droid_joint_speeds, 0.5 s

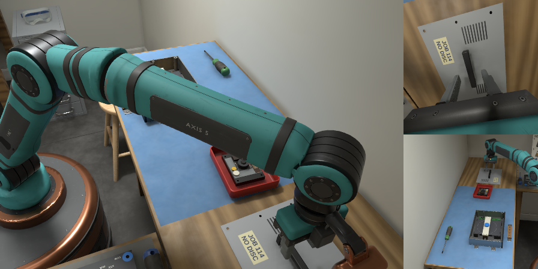R joints 60 33 61 2 84 39, 530 -793 72, 5 -1 -100, 99 -16 5, 48. Camera 195 -957 633, 40 62 -67, 85 -52 3

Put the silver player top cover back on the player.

[0.00, 0.00, 0.10, 0.00, -0.09, 0.00, 0.76]
